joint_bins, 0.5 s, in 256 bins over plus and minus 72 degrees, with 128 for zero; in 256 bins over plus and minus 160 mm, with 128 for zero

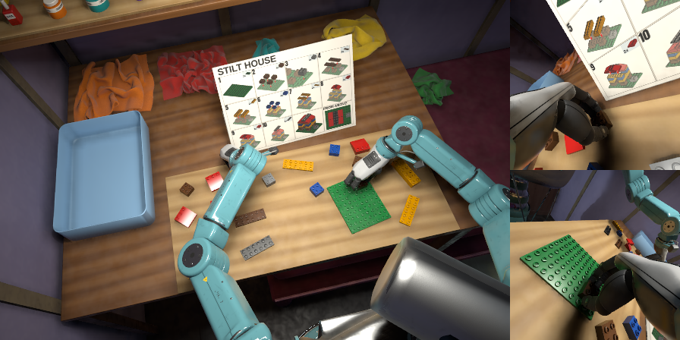R joints 68 28 -52 75 90 -85 -67, 541 -126 814, 1 0 -100, -22 98 0, 25, tips 16 26 124, 24 66 125, 6 66 124. L joints 76 25 -64 70 28 -81 72, 683 233 810, 0 0 -100, -85 -52 0, 25, tips 16 -26 124, 23 -67 125, 6 -66 125. Torso joints 218. Base. Camera 114 217 1851, 46 -4 -89, -20 -98 -7

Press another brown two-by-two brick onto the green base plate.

128 128 128 128 128 128 128 28 128 128 128 128 128 128 128 128 128 128 128 128 127 128 129 128 27 127 131 130 128 127 129 128 126 129 128 128 128 128
